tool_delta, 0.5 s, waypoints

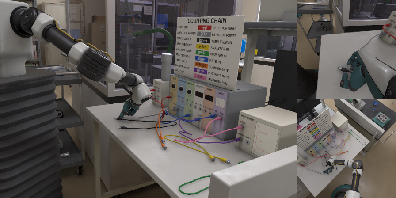R -130 444 1223, -53 84 3, 6 0 100, 16, tips 17 26 106, 17 69 108, 6 44 74, -10 41 66, -21 39 59. Base. Camera 1266, 1 27 96, 100 -3 0

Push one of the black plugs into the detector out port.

R495506528500500500501t500500500i500500500m500500500r500500501l500500500 B500500500
